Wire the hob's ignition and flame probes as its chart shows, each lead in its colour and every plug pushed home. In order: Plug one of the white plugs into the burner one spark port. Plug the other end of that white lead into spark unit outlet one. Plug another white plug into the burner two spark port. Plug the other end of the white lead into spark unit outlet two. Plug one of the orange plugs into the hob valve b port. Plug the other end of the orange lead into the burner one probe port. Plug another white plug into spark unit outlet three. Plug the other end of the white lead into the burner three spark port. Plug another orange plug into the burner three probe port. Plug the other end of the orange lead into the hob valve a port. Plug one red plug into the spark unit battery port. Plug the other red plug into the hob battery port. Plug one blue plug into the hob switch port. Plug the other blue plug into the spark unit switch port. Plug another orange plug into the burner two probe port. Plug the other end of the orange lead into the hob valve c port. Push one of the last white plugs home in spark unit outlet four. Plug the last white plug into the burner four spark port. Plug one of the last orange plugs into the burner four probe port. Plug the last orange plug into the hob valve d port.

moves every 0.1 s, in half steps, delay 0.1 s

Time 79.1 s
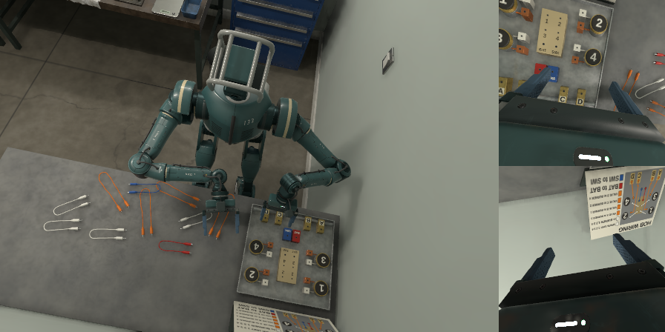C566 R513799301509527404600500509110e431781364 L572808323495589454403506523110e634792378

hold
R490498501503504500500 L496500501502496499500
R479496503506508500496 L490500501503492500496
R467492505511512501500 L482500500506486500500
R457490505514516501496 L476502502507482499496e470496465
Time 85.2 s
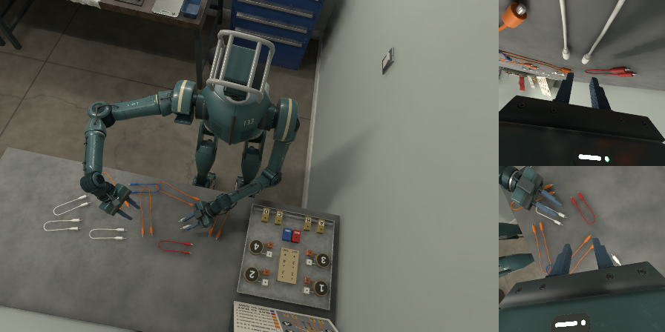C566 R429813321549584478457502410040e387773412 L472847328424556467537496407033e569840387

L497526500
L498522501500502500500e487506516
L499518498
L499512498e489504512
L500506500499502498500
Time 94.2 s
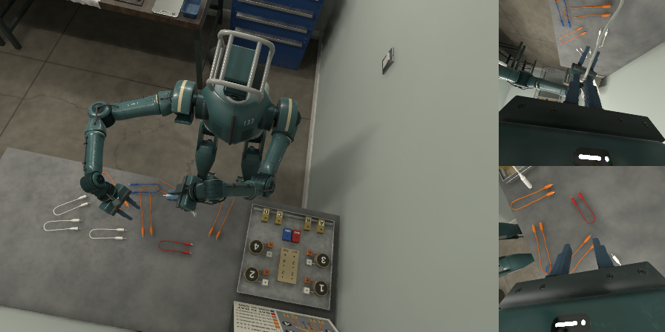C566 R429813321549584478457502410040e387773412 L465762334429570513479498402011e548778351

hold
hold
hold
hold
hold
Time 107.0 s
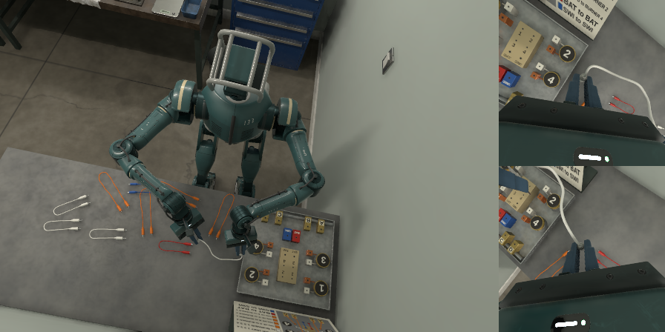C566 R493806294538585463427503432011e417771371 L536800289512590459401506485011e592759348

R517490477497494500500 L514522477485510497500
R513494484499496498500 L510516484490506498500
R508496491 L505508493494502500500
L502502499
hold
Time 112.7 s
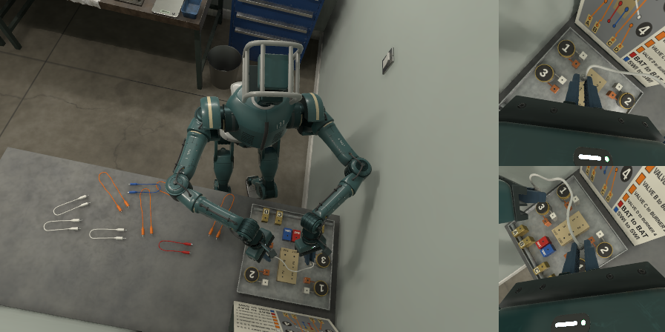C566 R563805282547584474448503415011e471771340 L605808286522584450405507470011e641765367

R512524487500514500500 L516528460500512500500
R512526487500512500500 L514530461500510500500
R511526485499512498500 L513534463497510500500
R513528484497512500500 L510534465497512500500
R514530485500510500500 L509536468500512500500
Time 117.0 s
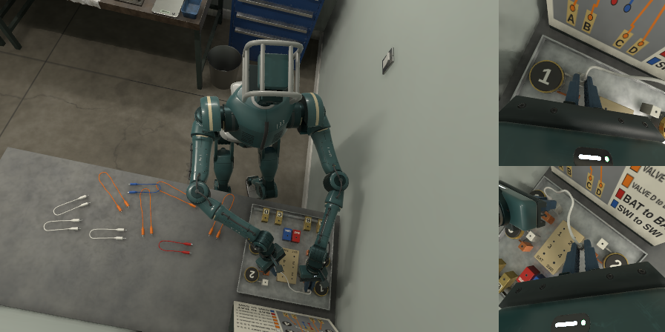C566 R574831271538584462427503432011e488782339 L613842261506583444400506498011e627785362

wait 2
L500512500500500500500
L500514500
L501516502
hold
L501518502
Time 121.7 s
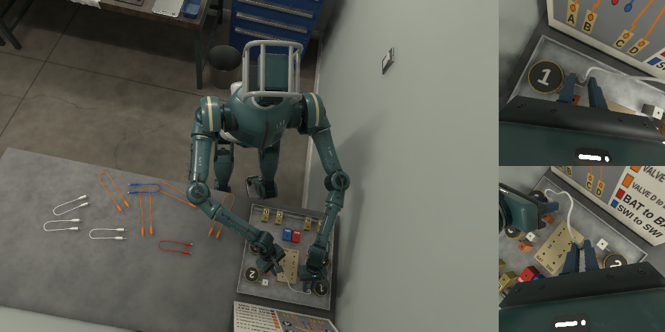C566 R574831271538584462427503432011e488782339 L613843261506581442400506498025e628786362

L499488514
L500478521
L497470527
L498458525
R503500500 L501448523502500499504
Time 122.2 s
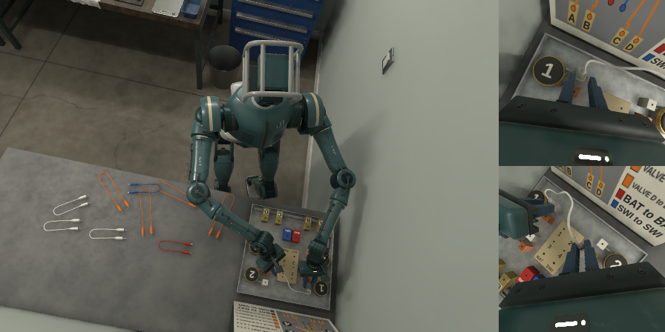C566 R574831271538584462427503432011e488782339 L613839266506581442400506498025e635784365

R507502499 L504442517503500500500
R513502500500502500500 L508442512506500500503e515464505
R518502500500504500500 L511440509510500499500
R523504502500504500500 L512440508511500501500
R527506501498504501500 L514440507513500502500
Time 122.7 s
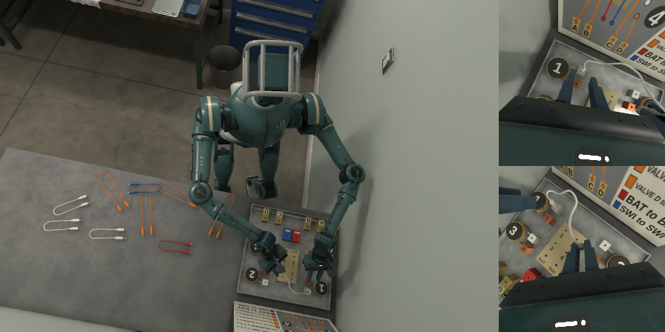C566 R576831271538584462426503433011e491782339 L614823270506583445400507498028e641775367

R531506500498504501500 L517442507514500501500
R536508498499506498500 L514444507514500498500
R539512496499506498500 L515446508514500498505
R542522493500506500500 L513448510514500501500
R543530489500506500500 L513456510511500501500
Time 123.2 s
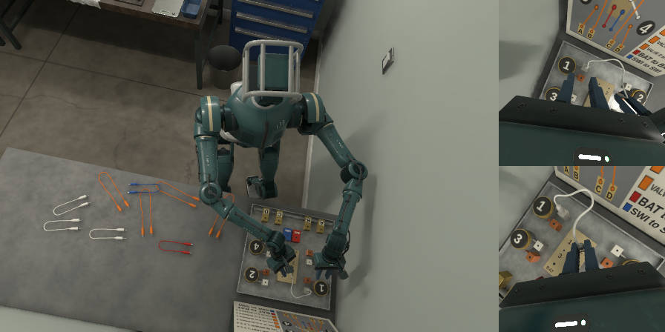C566 R585834270536584459423502437011e501783340 L618807272506590456400506499031e638767365

R536534487 L508470506508500501497
R525532486500504500500 L504484505506500500500
R518526487 L503490503
R513518491499502498500 L504494502503500500500
hold
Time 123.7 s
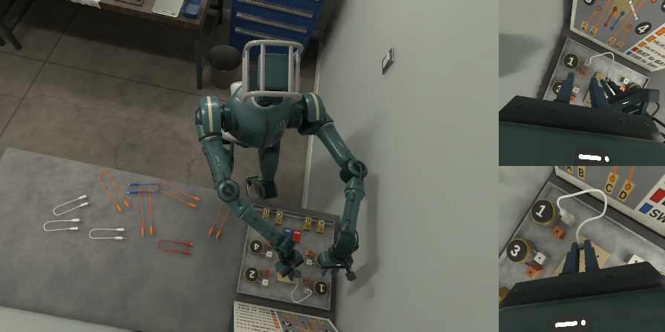C566 R594842267534584459420503440011e517786345 L620799274505593463400505500030e636763364

hold
hold
R500500500
L500500500
R501504502
R503506500
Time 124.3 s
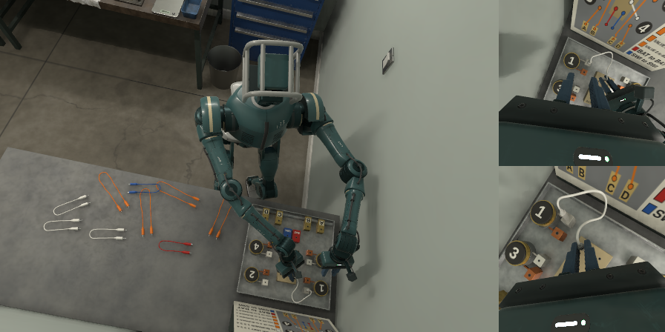C566 R594843266534584458420503440011e519786346 L621799274505593464400505500030e636762364

hold
hold
hold
R500502500
R500506500
R500508500
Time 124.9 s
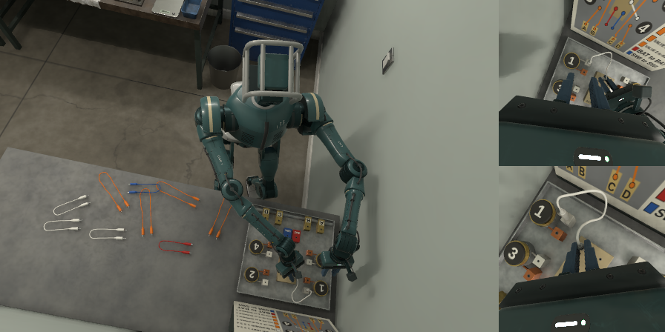C566 R595844266534584458420503440011e520786346 L621799274505593464400505500030e636762364

R500508500
R500508500
R500506500
R498508501
R498508501
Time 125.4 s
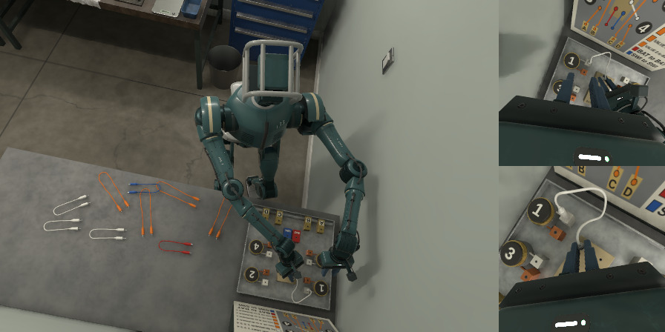C566 R595846266534584458420503440011e520787347 L621799274505593464400505500030e636762364

R498508501501500502500
R498508501
hold
R498506501
R498506501
R498508501
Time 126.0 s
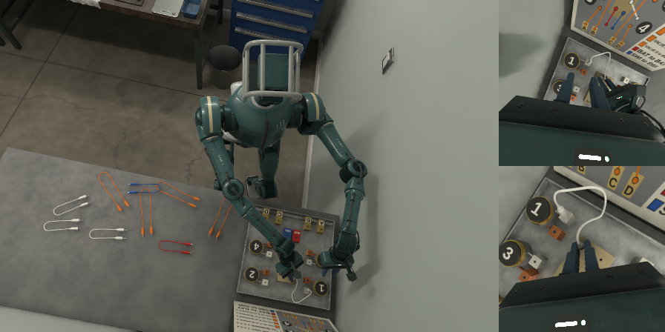C566 R595847266534584457420502440011e521788347 L621799274505593464400505500030e636762364

hold
R498508501
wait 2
R498510501
R497510500
R497508503
hold
R498510504
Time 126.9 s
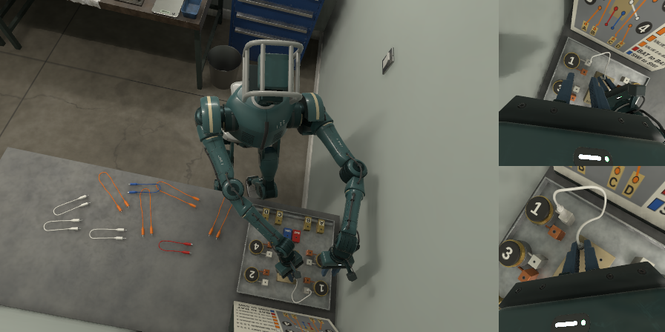C566 R595847266534584457420502440011e521788347 L621799274505593464400505500030e636762364

hold
R498510501
hold
R498510501500500500500
hold
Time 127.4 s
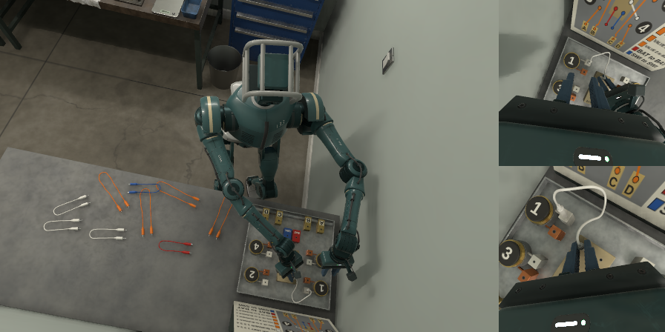C566 R595847266534584457420502440011e521788347 L621799274505593464400505500030e636762364

R498512501
R500514500
R500516500500502500500
R499518498
R497516500500500500500
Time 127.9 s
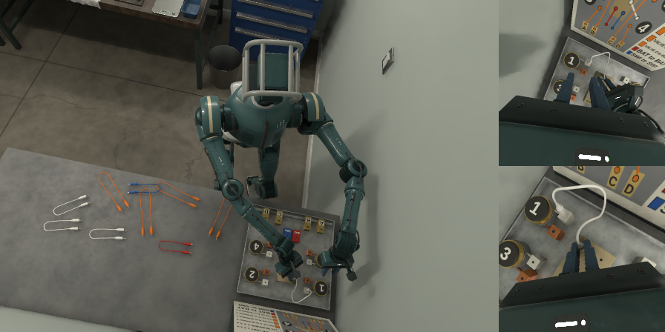C566 R595848266534583456419502441011e520789347 L621799274505593464400505500030e636762364

R499516498
R497518500
R497520500
R497522500
hold
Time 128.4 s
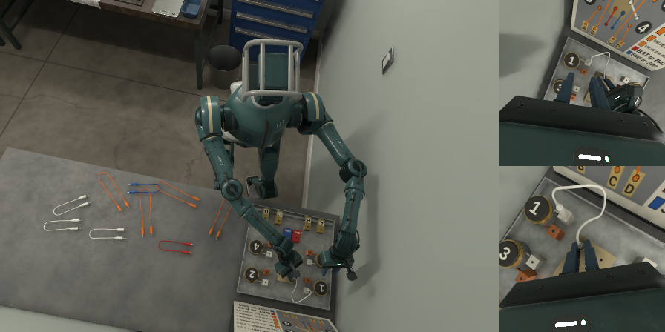C566 R595848266535582455420502440011e520789347 L621799274505593463400505500030e636762364

R497524500
hold
R500504497500500500500
hold
hold
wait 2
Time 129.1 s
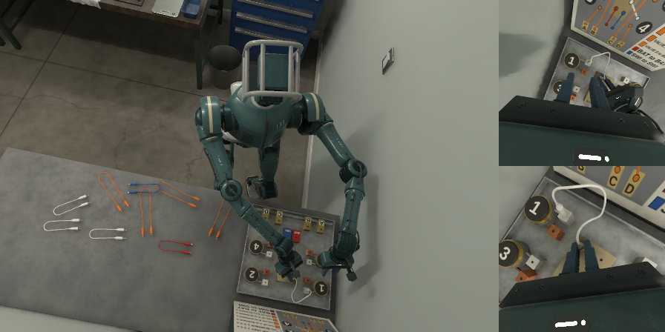C566 R595848266535582456420502440011e519789347 L621799274505593464400505500030e636762364

R502500499
R502498499
hold
hold
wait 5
R502498499500500500514
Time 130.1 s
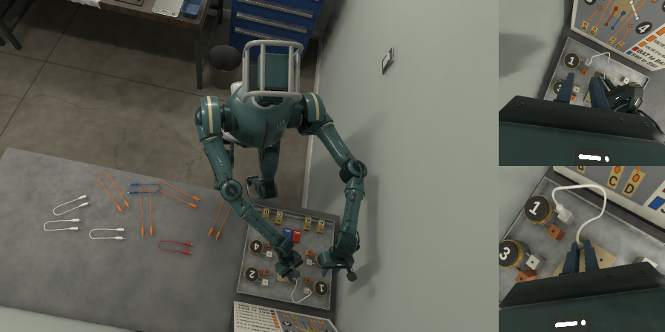C566 R595849266535583456420502441011e519789347 L621799274505593464400505500030e636762364

hold
R500502500
hold
hold
hold
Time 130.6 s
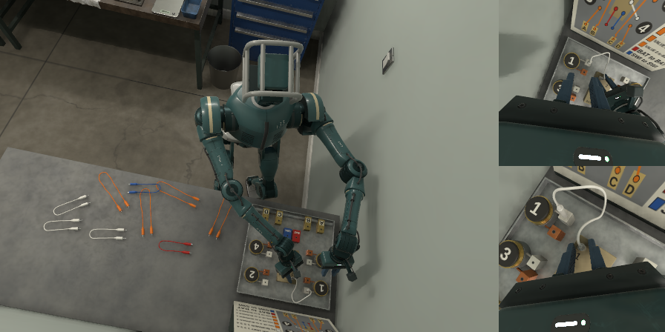C566 R595848266535583456420502441025e520789347 L621799274505593464400505500030e636762364

hold
R495492507
R490480513
R484466522
R479456528
R469446529503502500500
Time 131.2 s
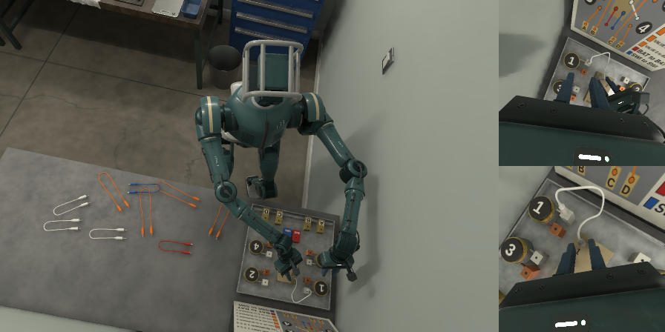C566 R593844269535582455420502441025e512788344 L621799274505593464400505500030e636762364

R460434527505506503504
R456428525510512505500e454456484
R456428522512516508500
R454434521516520510500
R453438522519522510500
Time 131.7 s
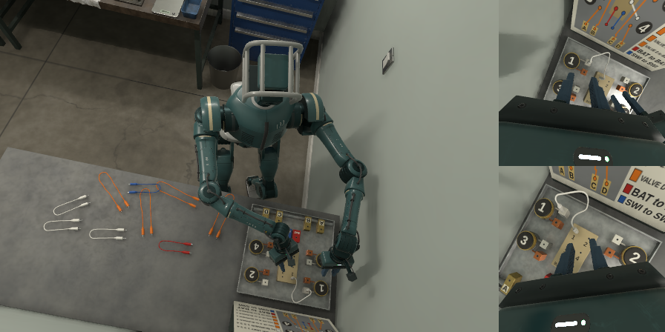C566 R582827276528586457415502447029e498779339 L621799274505593464400505500030e636763364

R453448519521524509500
R458462518521526509503
R462480514521526509500
R462492511521526506495
R462502511521524506500
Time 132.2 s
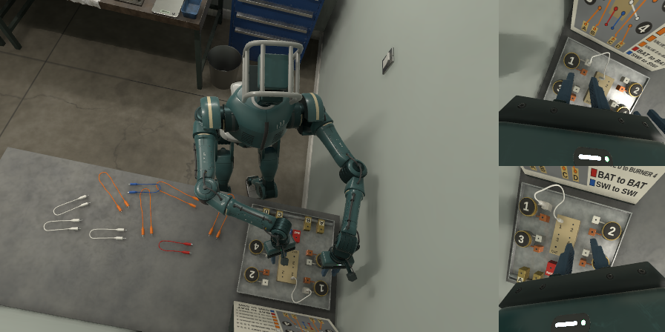C566 R569815282512594469405502469032e496771338 L621799274505593464400505500030e636763364

R462502511520526504500
R465502512520526504500
R465502512521526503500
R467502510520524501500e493494498
R467502510518526500500
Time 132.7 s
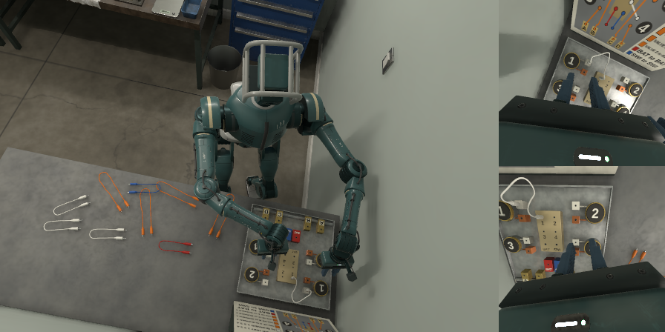C566 R558816286504599486400503493027e496770338 L621799274505593464400505500030e636763364

R468500512520526499500
R468502512520526499500
R469502510520524499500
R469502510520526496500
R471502509519526494500
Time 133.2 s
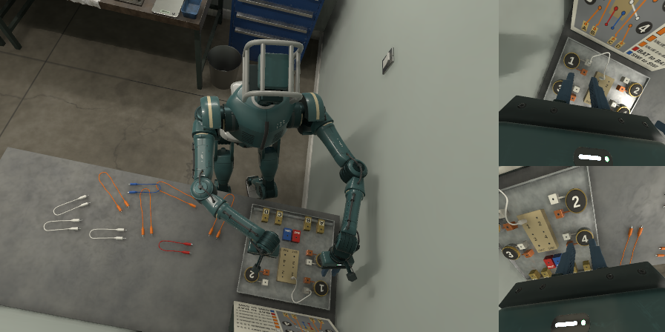C566 R548817290503600504402502518027e493771338 L621799274505593464400505500030e636762364

R471502509517526496500
R475500511519526494500
R477500510519526494500
R478500508518526493500
R477502507516526491500
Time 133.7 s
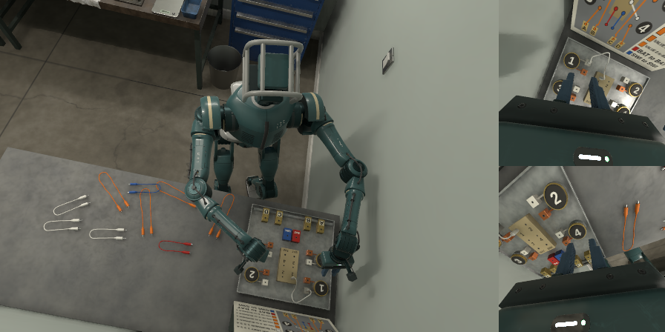C566 R541817294512597520410502543027e488773338 L621799274505593464400505500030e636762364

R478502505515526490500
R480502507515526490500
R482500507516526488500
R483500504515526487500e469510503
R484500503514526488500
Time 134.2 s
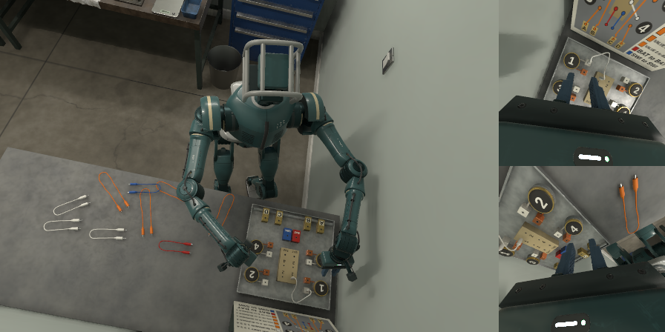C566 R536817297527592530423502564027e480777339 L621799274505593464400505500030e636762364

R485500505514526488500
R488502505512526487500
R487502503511526485500
R489502502511526485500
R490502501510526484500
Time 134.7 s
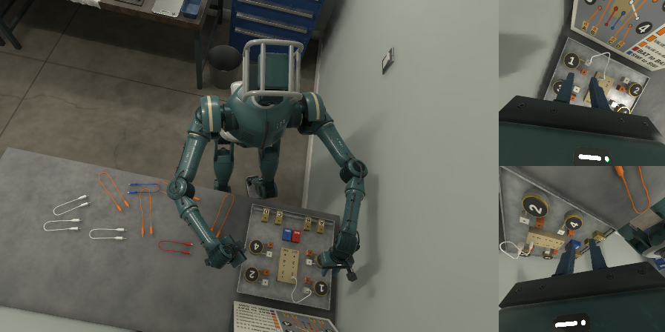C566 R533818298546583531442502582027e470782342 L621799274505593464400505500030e636762364

R493502501508526485500
R493502501508528485500
R494502500507528483500
R495504497507526483500
R495504497506526482500
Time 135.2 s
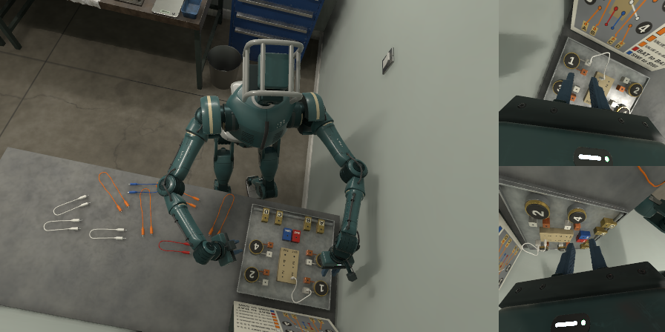C566 R532818299565573523466502594027e459789347 L621799274505593464400505500030e636762364

R496502498504526483500e458520525
R497502497504528483500
R499502496504528483500
R500504497501524486500
R502504496500520487500
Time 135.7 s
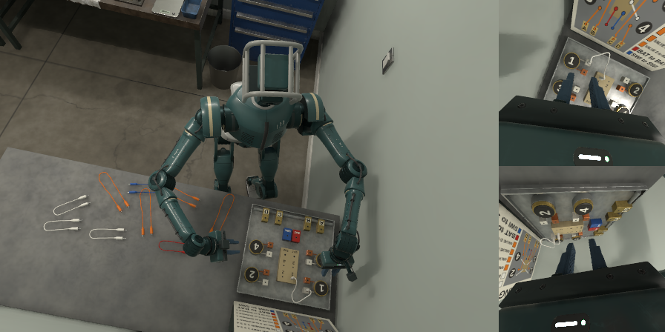C566 R532818297579560507491501600027e449795354 L621799274505593464400505500030e636762364

R502502496499514490500
R500502497500510494500
hold
hold
hold
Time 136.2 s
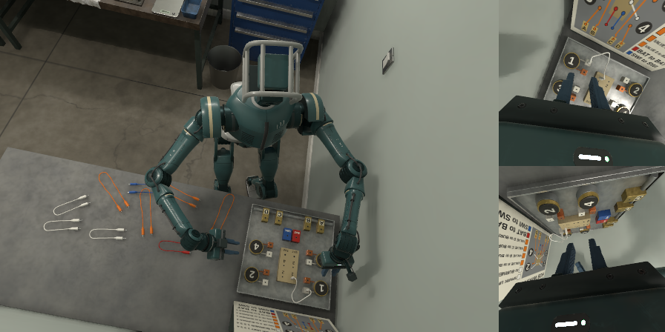C566 R533819296584554496504501600027e445798358 L621799274505593464400505500030e636762364

B500499500
B499496500
R500500500500500497500 B497493500
B496490500
R500500500500500500500 B496488500
R500500500 B495485500
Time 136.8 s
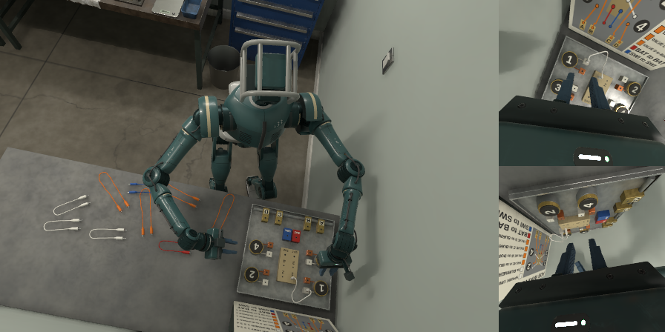C566 R530819297584553497504501600027e442799359 L618799274505593464400505500030e633763365

B494483500
B493480500
B493478500
B492475500
B491474500
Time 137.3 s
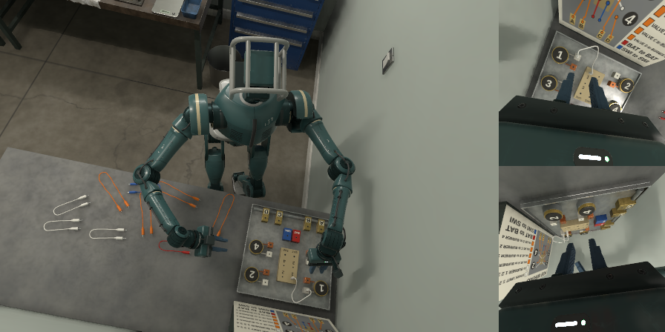C566 R520819299584554497504501600027e432798360 L607799276505593464400505500030e622763367

B490472500
B490470500
B489468501
B488466501
B488465500
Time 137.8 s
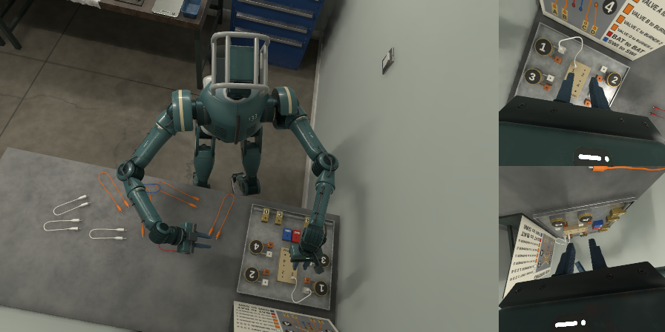C566 R503819301584554497504501600027e415798363 L591799279505593464400505500030e605763370

B488464500
B488463500
B487463500
B487462500
B486461500
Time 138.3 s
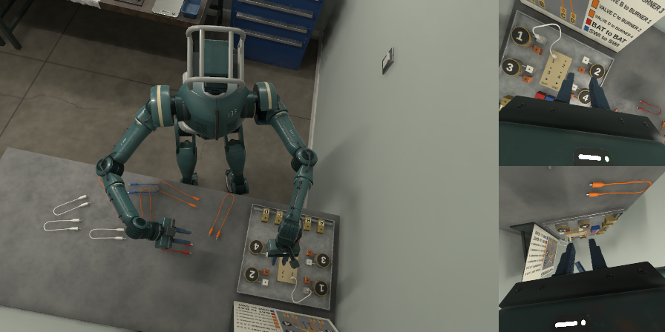C566 R482819305584554497503501600027e394798367 L570799282505593464400505500030e585763373

B486460500
B487461500
B487461500
B487462501
B487462501
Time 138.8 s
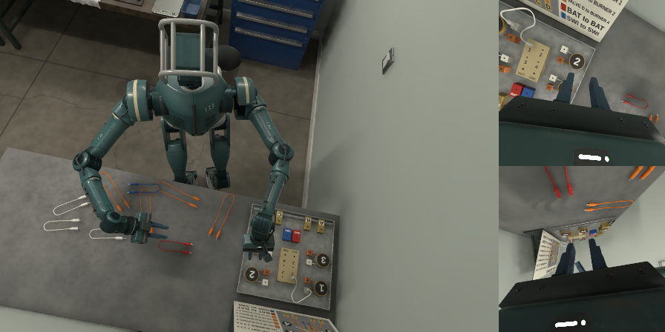C566 R459819309584554497503501600027e371798370 L547799286505593464400505500030e562763377

B487463500
B488463500
B488465500
B488467500
B489468500
